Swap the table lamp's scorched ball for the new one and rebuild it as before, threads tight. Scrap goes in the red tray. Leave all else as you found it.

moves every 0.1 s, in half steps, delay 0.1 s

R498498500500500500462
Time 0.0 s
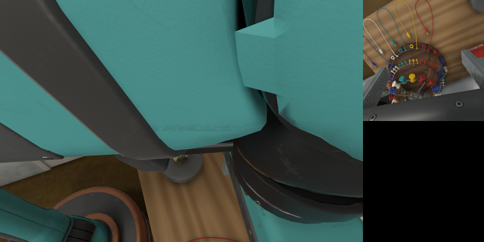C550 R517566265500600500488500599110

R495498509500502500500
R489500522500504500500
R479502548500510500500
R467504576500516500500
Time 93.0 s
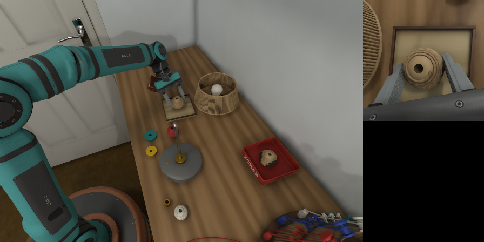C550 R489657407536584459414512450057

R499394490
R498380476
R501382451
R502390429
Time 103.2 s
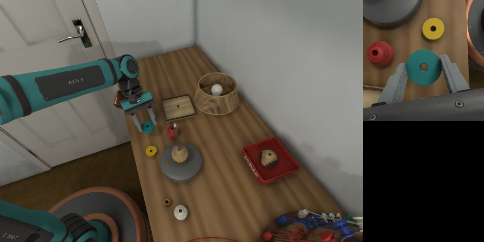C550 R461642367523589460414500450050

R544374453
R549376446
R552380444
R554380441
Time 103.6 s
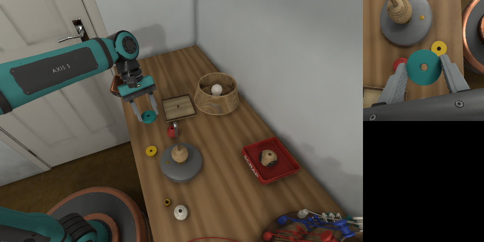C550 R468623360523589460414500450050

R558386439
R563394432
R568414425
R575440420
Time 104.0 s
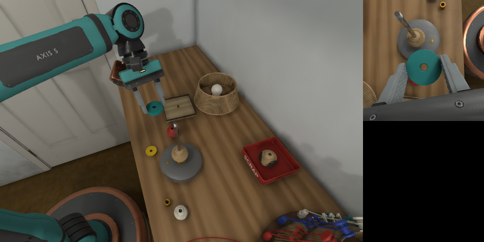C550 R479604349523589460414500450050

R568474427
R554504441
R535524463
R517534479500498498500
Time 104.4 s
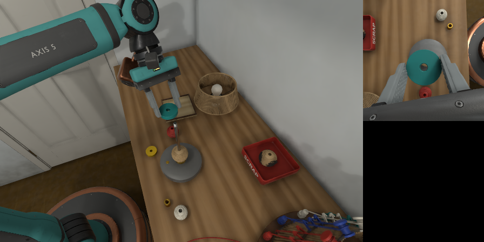C550 R491601337523588459413500450050

R507530491
hold
hold
hold
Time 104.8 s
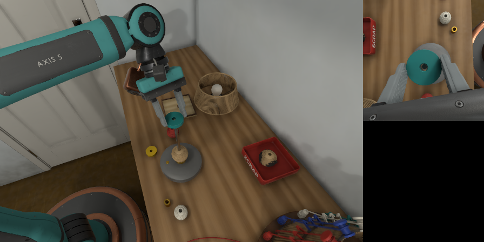C550 R492605336524588460414500449050

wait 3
R498500500
hold
hold
R498498498
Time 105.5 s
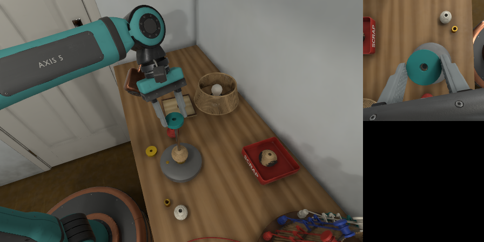C550 R492605337524588460414500449050

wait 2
R498500498
R498504498
R498510498
R498512498
R500512498
R498508498
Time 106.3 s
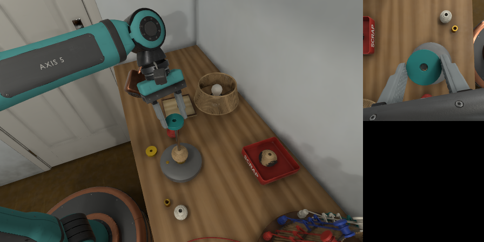C550 R492607336524588460414500449050

hold
R498500500
hold
hold
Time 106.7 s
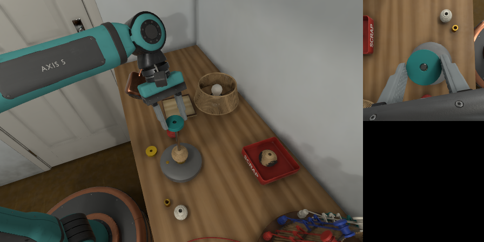C550 R492608337524588460414500449050

hold
R498510498
R498524498
R498554498
R498578498
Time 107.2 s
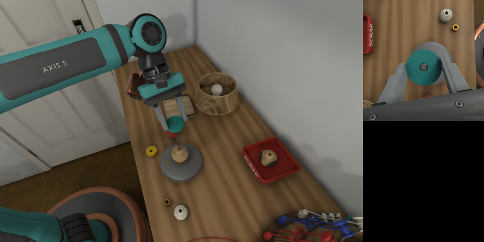C550 R492612337524588460414500449050

R498600498
R498610498
R498604498
R498590498500500500500
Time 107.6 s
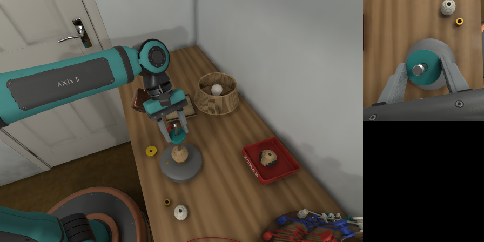C550 R492630336524588459414500449050

R498564498
R498544500
R498528500
R498520500
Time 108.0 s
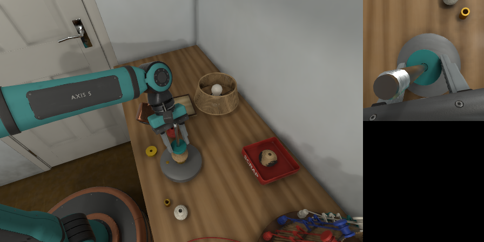C550 R492640337524588459414500449050

R498512498
hold
hold
R498500498500500500518
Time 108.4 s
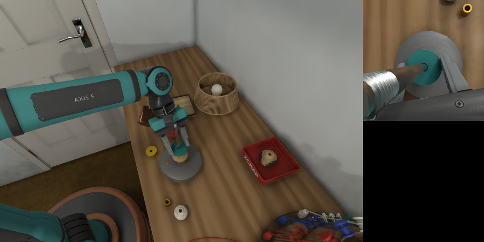C550 R492641337524588459414500449050

hold
hold
hold
hold
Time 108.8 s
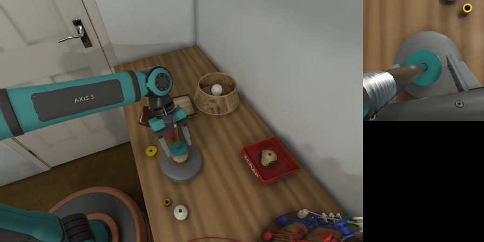C550 R492642337524588459414500449068

R498486502
R495470507
R488444518
R482426529
R478430544
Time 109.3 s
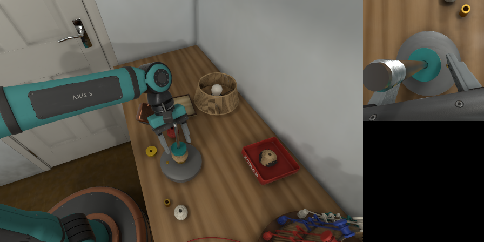C550 R491636338524588459414500449068

R476454558
R477494576
R477528592
R479554602
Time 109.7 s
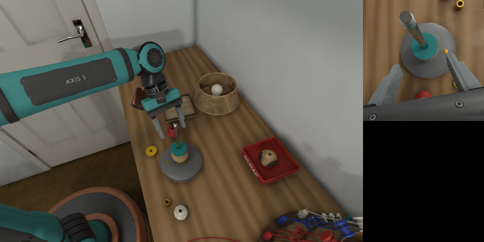C550 R487630349524588459414500449068

R481566604
R483576587
R485582565
R491572536
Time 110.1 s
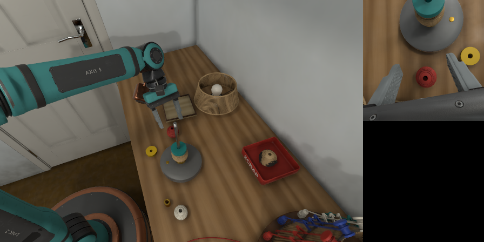C550 R484644367524588459414500449068

R494554517
R499530504
hold
hold
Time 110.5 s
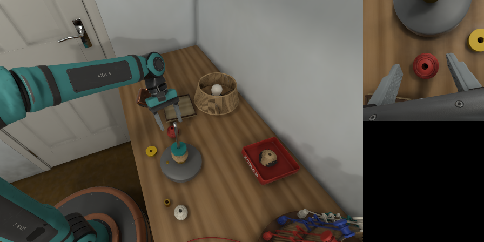C550 R483651369524588459414500449068

hold
hold
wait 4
R497508496
R497520496
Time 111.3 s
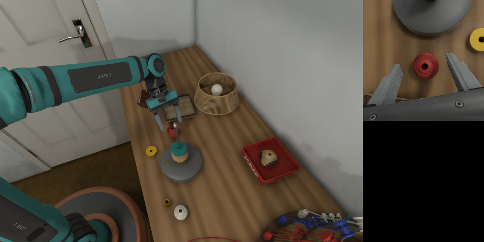C550 R483651369524588459414500449068

R499540496
R500554498
R500554498
R498542498
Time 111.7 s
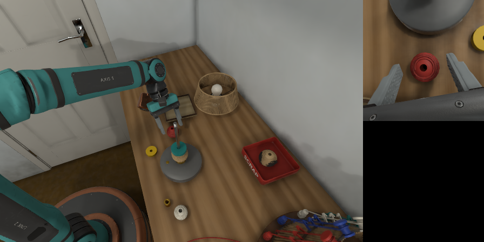C550 R483658369524588459414500449068

R498522498
R498510498
hold
hold
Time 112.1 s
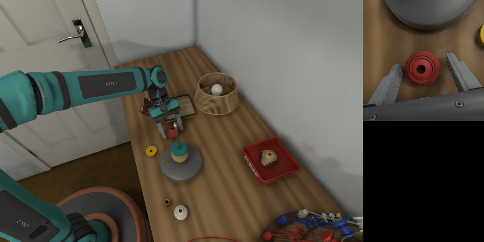C550 R483663369524588459414500449068

hold
R500496498502502500476
hold
hold
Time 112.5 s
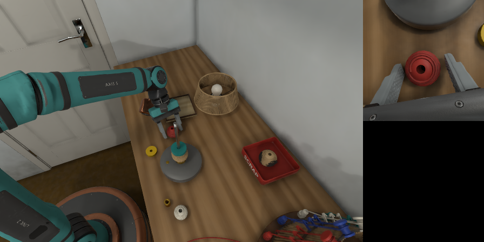C550 R483663369524588460413500450049

R498498498500500500500
R498496498
R498484498
R498466498
R498436498
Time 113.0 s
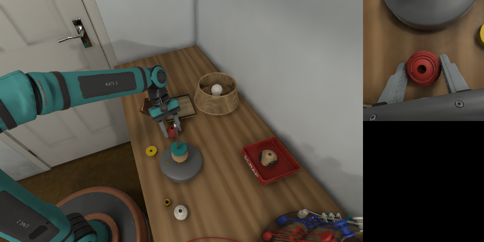C550 R483660369524588460413500450049

R499408496
R501386492
R502374484
R504370473
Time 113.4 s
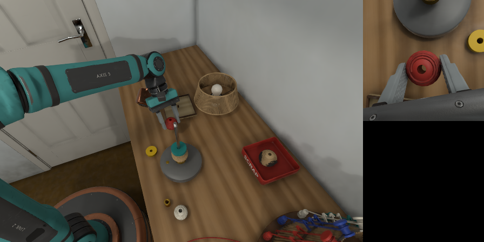C550 R484644368524589460414500450049

R507372463
R509374454
R511376450
R512376448
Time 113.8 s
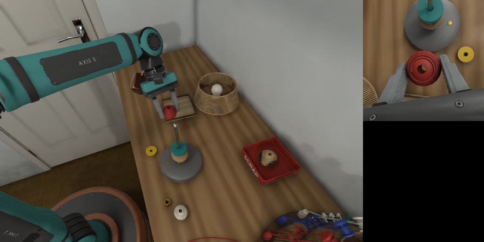C550 R485623362523589460414500450049

R512378444
R515384435
R516394427
R520420414
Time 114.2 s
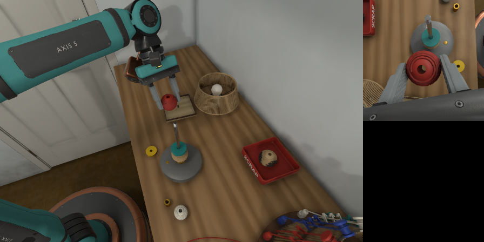C550 R488603351523589460413500450049

R521452408
R517488421
R512514442
R505530467
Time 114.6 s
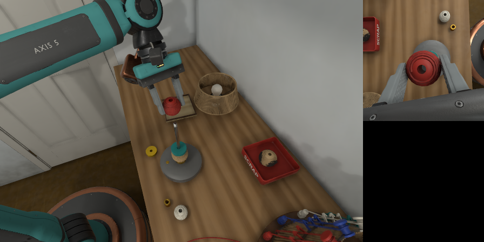C550 R491598338523588460413500450049

R502532484
R499522494
hold
hold
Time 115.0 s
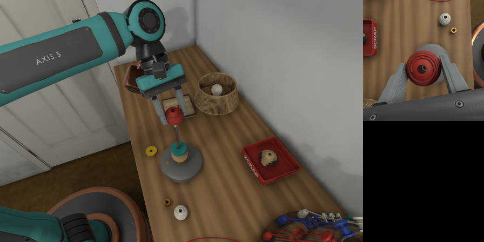C550 R492603336524588459413500450049

hold
R498498498
R498502498
R498508500
R498510500
R498512500
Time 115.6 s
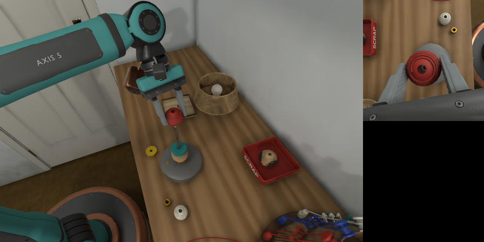C550 R492604336524588459413500450049

R498512498
hold
hold
hold
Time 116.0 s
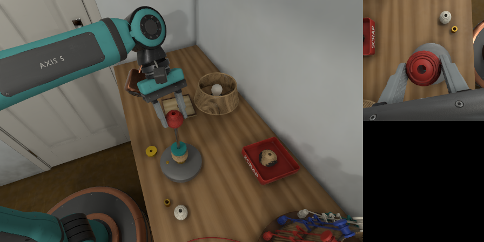C550 R492606336524588459413500450049

hold
R498512498
R498532498
R498568498
R498598500
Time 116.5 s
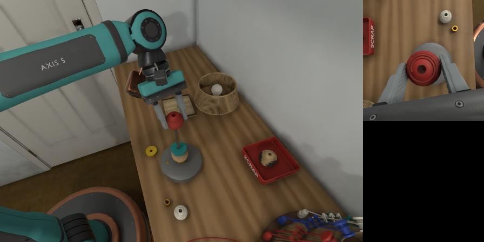C550 R492611336524588459413500450049

R498614500
R498612500
R498590498
R498564498
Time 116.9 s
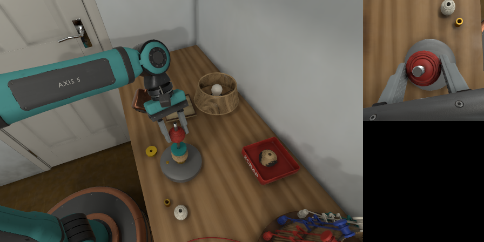C550 R492628336524588459413500450049

R498540498
R498528498
hold
hold
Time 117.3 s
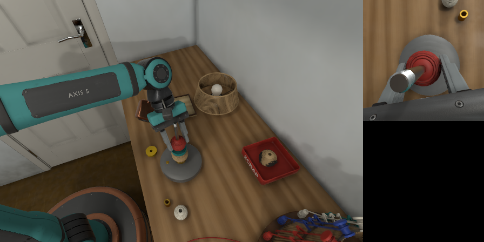C550 R492636336524588459413500450049

hold
hold
R498500498500500502514
hold
